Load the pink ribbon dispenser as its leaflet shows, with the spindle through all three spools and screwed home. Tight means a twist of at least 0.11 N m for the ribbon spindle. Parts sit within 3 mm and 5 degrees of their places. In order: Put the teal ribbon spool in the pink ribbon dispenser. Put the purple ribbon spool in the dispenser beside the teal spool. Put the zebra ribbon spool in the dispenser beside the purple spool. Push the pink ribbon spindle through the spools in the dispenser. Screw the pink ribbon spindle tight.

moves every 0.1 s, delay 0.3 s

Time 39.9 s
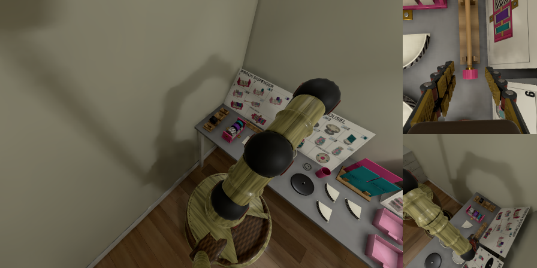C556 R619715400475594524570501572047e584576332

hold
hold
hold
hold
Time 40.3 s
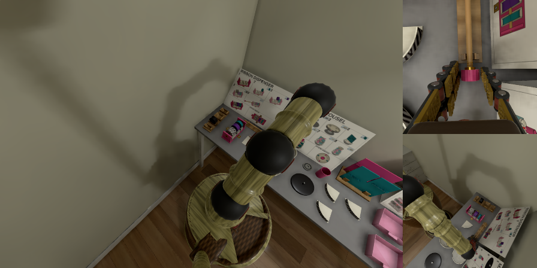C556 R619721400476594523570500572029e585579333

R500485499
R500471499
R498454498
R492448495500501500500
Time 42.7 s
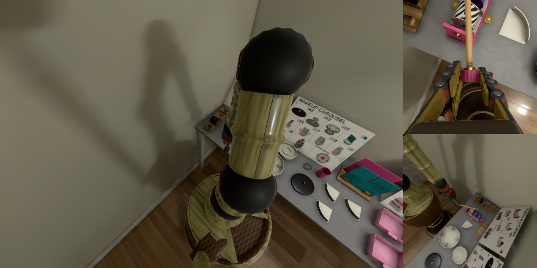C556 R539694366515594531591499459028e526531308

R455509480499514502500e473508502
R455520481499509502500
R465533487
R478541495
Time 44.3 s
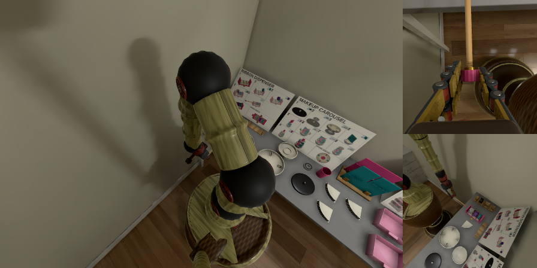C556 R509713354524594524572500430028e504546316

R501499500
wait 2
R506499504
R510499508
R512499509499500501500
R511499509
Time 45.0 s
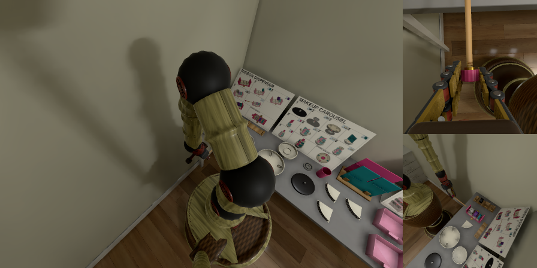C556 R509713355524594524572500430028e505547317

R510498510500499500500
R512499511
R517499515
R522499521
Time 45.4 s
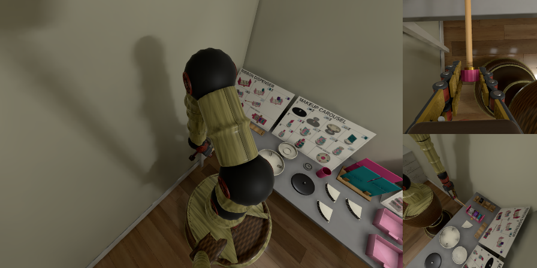C556 R514713359523595523572500431028e508547320

R524498524
R524498524
R524499523
R524498524e515503514
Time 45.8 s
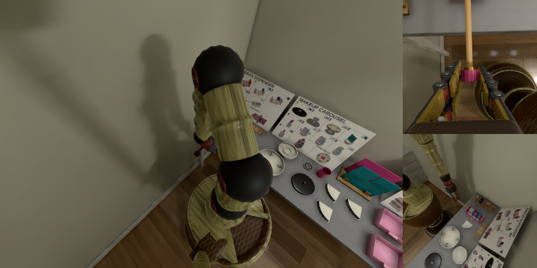C556 R521713367523595523572500431028e513547324

R522498521e513503513
R518498518e511502511
R511498510e506503507
Re502501503
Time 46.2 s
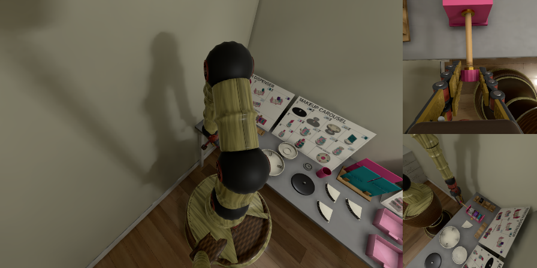C556 R531713376523595523572499431028e519548330

hold
hold
hold
hold
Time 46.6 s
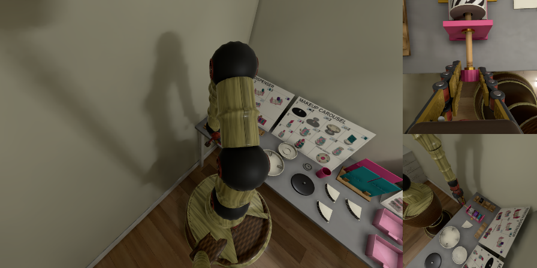C556 R534714379523594523572499431028e521549331

hold
R500498498
hold
R499497498
hold
R500498498
hold
R500498498500500500518
R500498499
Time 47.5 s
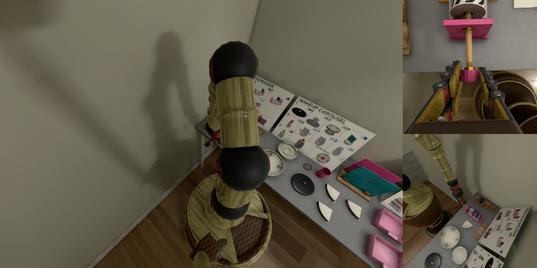C556 R533714379523594523572499431028e521549331

hold
hold
hold
hold
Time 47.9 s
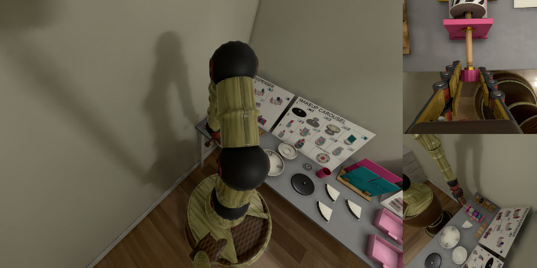C556 R533714379523595523572499431028e521549331

hold
hold
hold
hold
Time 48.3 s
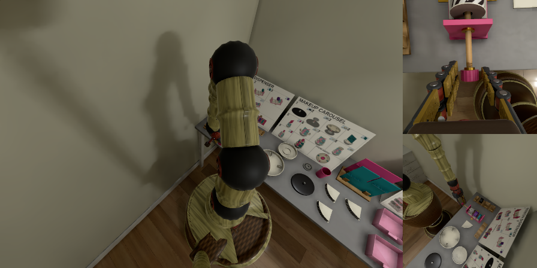C556 R533714379523595523572499431046e521549331

R500486498
R500472498500497499500
R497462496501493496500
R495464493501488493500
R494475493500481489500
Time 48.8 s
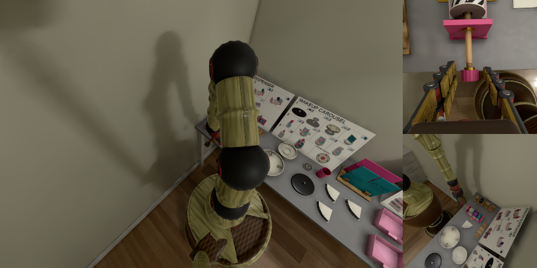C556 R533711379523594523573499431046e521545329

R496488494499475485500
R497496496498471481500
R496497496498470478500
R495498494497469477500
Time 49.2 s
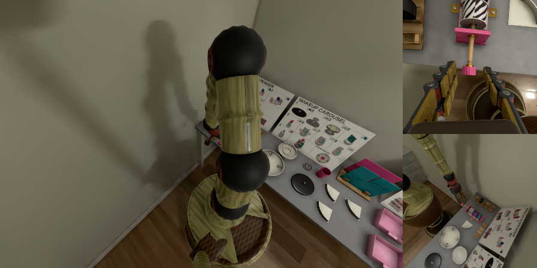C556 R532699377528591529584491447046e518538321

R495499493496470476500
R495499493495471475500
R495499493494472474500
R495499493493473473500
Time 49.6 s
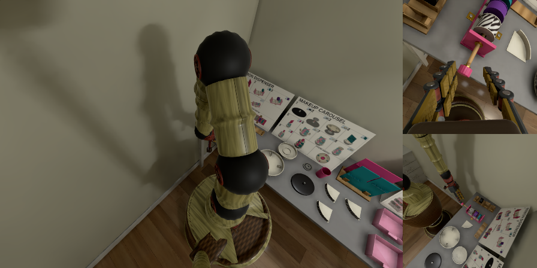C556 R530699375541581542590458492046e510542323

R495499493492474472500
R495499494491476471500
R495499493490477471500e462525509
R496500494490479470500e461528509
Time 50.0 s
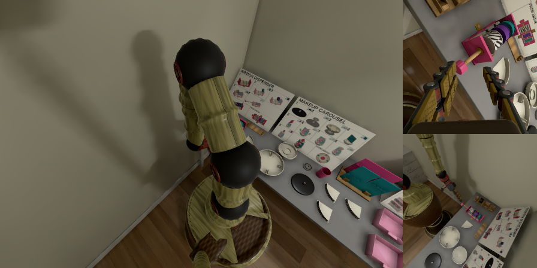C556 R528699373550570551569432524046e497548328

R497500494489480469500e460531509
R497500495488481468500e458534511
R497501496488483468500e459536510
R497502496488485467500e459539509
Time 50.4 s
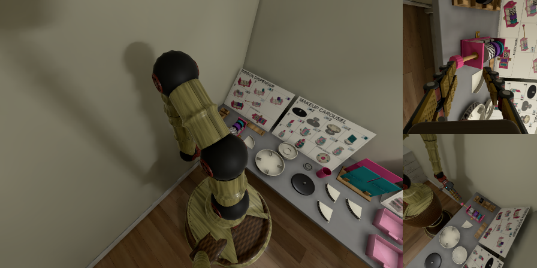C556 R526698370560553560519417553046e482558332

R497502496487486467500e462541506
R498502495486488466500
R498504495486489466500
R497512496486491466500
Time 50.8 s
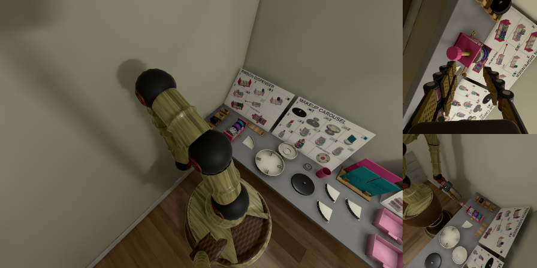C556 R524700369565537566475428565046e466573335

R497519497486493466500
R500524499486495468500
R503525501487496471500
R505521502489497475500
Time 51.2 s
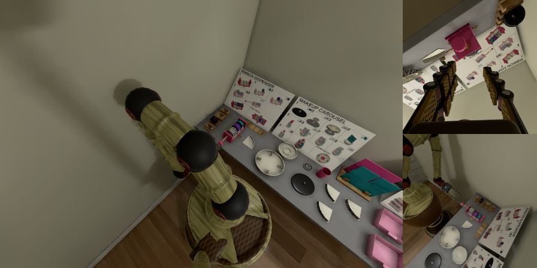C556 R523704367570516570436469571046e452594337

R505515502491498479500
R503507501494499488500
hold
hold
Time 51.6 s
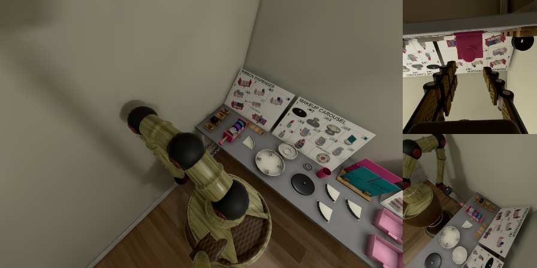C556 R524713368570502571429503570046e448615341

hold
hold
R501500500
R502500501
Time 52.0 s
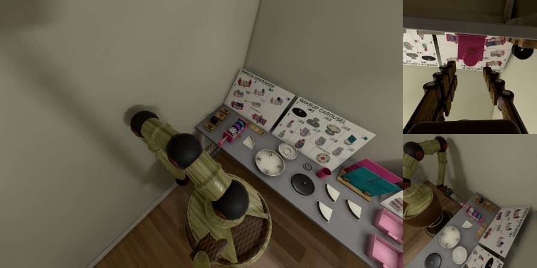C556 R524714368570500572429511569046e448617342

hold
R502499501
hold
hold
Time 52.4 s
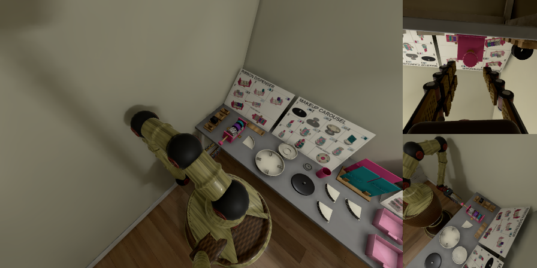C556 R524714368570500572429510569046e448617342

hold
R508503506
R514506513
R518507517
R517505516500500500476
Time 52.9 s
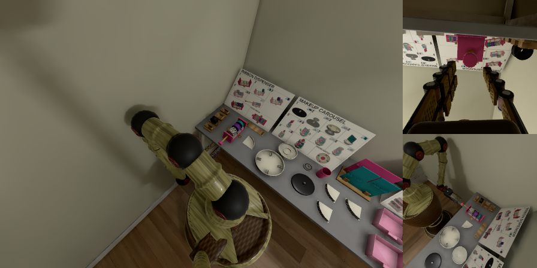C556 R525714369570500572429510569046e449617344

R515502514
R513500512
R508499507
hold
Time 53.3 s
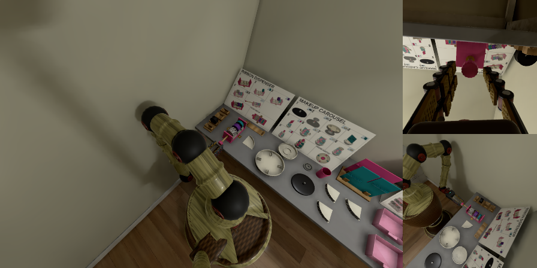C556 R531717375570500571429511570046e459620353

hold
hold
hold
hold
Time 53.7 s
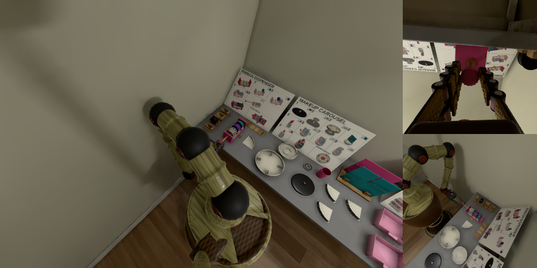C556 R533717377570500571429511570029e462620356

hold
hold
hold
hold
R506496504499500501500
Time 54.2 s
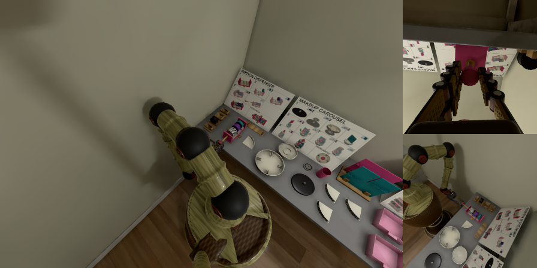C556 R533717377570500571429511570028e462620356

R511494509498500502500
R515495514498501503500
R516497515
R514498514
R511499510500500500500
R509499507
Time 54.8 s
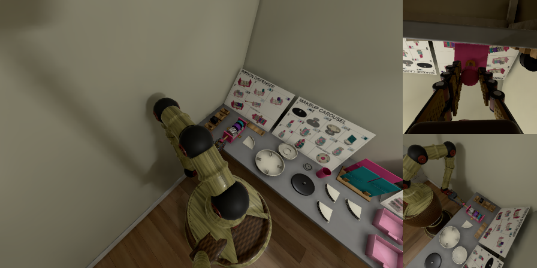C556 R538716382571504571429510570028e470615362

R507498506
R506499505
R506499505
hold
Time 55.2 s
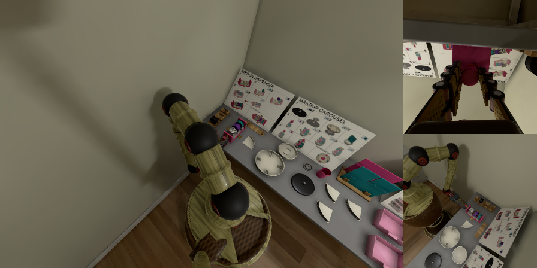C556 R541716386570505571429510570028e477615366

hold
R502498500508500509500
R502498500518500519500
R502498500530500531500
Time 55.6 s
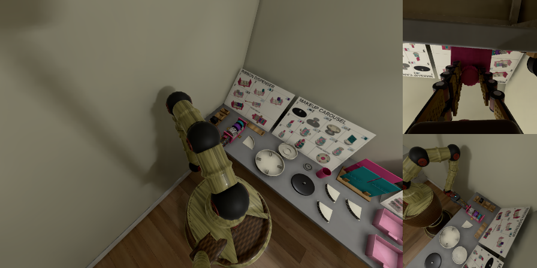C556 R543716387570504571429510570028e480615367

R502498500538500540500
R502498500543501545500
R503498500544501546500
R503498500544501546500
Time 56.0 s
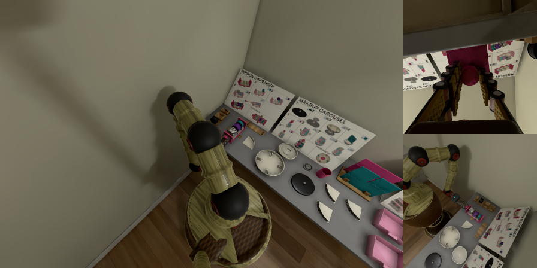C556 R543716387569505572432469567028e481615366

R503498500544501546500
R503499500544501546500
R503499500544501546500
R503499500544501546500
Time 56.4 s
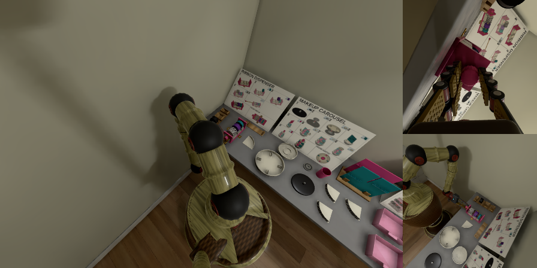C556 R543716388566503575474407526028e483616364

R502499500544501546500
R502499500544500546500
R502499500544500546500
R502499500544500546500e500501495
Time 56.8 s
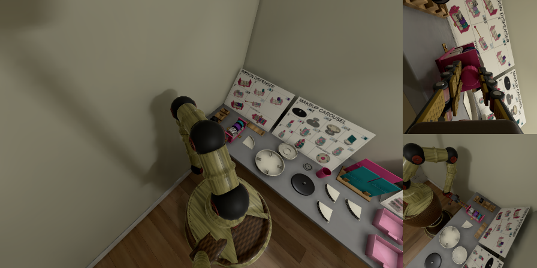C556 R543716388567498575541418460028e485618361

R502499500544500546500
R502499500544500546500
R502499500544500546500
R502499500544500546500
